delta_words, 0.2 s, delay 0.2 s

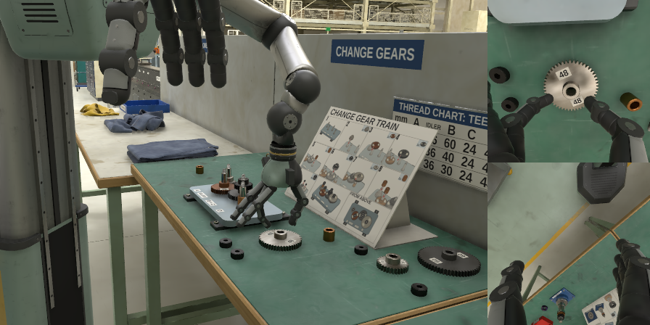R -67 28 402, 0 100 0, 28 0 96, 126, tips 0 -75 145, 23 74 147, 0 74 147, -23 74 147. L 90 394 1012, 0 100 0, 95 0 30, 43, tips 0 31 145, 23 -102 129, 0 -30 146, -23 -103 129. Base. Camera 450, 0 25 97, 100 -2 0

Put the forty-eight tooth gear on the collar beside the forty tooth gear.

R right 0 tipaway 0 L right 2 down 25 away 4 tipaway 0 close 17t500490500i500500500m500510500r500500500 B500500500
